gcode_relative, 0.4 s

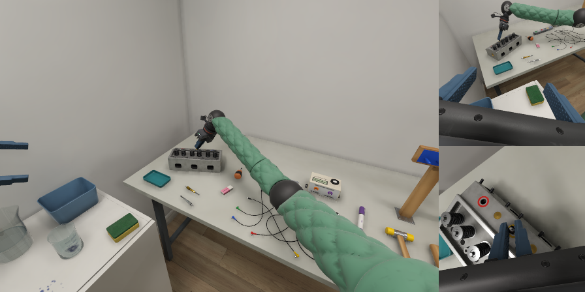R 1088 -96 87, 29 45 -85, 58 -78 -22, 11. L 687 417 328, 45 -81 -39, -88 -33 -33, 110. Camera 152 -15 635, 84 -18 -51, -21 -98 0

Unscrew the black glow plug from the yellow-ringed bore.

T1 G91 G1 X0.3 Y-0.3 Z-0.1 A4.2 B-1.9 C16.5 S0.0
T2 G91 G1 X0.3 Y0.0 Z-0.1
